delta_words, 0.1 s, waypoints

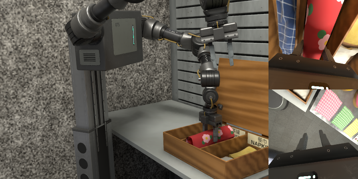R 276 140 993, 13 99 -4, 96 -14 -25, 40. L 336 556 1425, 0 100 0, 49 0 -87, 57. Base. Camera 639, -1 21 98, 100 6 0

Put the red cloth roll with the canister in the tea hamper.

R left 1 tipaway 0 L down 16 tipaway 0 close 5 B500500500
